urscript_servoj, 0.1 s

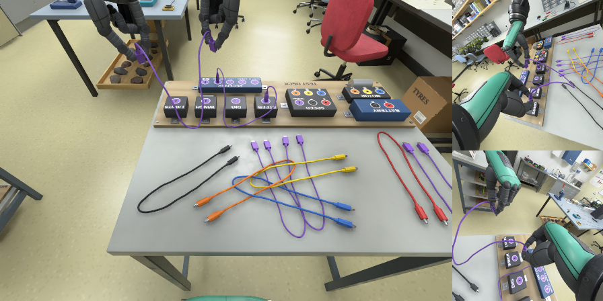R joints 110 26 -83 71 112 -60 -7, 605 26 224, -10 23 -97, 58 80 14, 1, tips 13 35 124, 16 59 125, 7 45 63, -10 43 56, -22 42 51. L joints 101 56 -70 91 115 -73 -18, 545 164 227, -8 -20 -98, -54 83 -12, 1, tips 13 -35 124, 16 -58 125, 7 -45 63, -10 -43 56, -22 -42 51. Torso joints 198. Base. Head 0 40. Camera 163 0 400, 64 0 -77, 0 -100 0
servoj([1.9128, 0.4509, -1.4473, 1.2425, 1.9606, -1.0501, -0.1291]) # right
rq_move(252) # right
set_thumb([0.013, 0.035, 0.124]) # right
set_index([0.016, 0.059, 0.125]) # right
set_middle([0.007, 0.045, 0.063]) # right
set_ring([-0.010, 0.043, 0.056]) # right
set_little([-0.022, 0.042, 0.051]) # right
servoj([1.7641, 0.9795, -1.2132, 1.5828, 2.0062, -1.2693, -0.3228]) # left
rq_move(251) # left
set_thumb([0.013, -0.035, 0.124]) # left
set_index([0.016, -0.058, 0.125]) # left
set_middle([0.007, -0.045, 0.063]) # left
set_ring([-0.010, -0.043, 0.056]) # left
set_little([-0.022, -0.042, 0.051]) # left
set_torso([0.198])
set_base([0.000, 0.000, 0.0000])
set_head([0.0005, 0.6967])

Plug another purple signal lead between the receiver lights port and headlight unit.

servoj([1.9074, 0.3664, -1.4690, 0.9823, 1.9434, -1.0077, -0.0237]) # right
rq_move(255) # right
set_thumb([0.016, 0.053, 0.118]) # right
set_index([0.018, 0.042, 0.119]) # right
set_ring([-0.010, 0.044, 0.055]) # right
set_little([-0.021, 0.041, 0.051]) # right
servoj([1.7770, 0.8999, -1.2628, 1.4802, 1.9052, -1.1540, -0.0795]) # left
rq_move(255) # left
set_thumb([0.016, -0.051, 0.118]) # left
set_index([0.019, -0.042, 0.119]) # left
set_ring([-0.010, -0.044, 0.056]) # left
set_little([-0.021, -0.042, 0.050]) # left
set_base([0.000, 0.000, 0.0001])
set_head([0.0031, 0.6955])
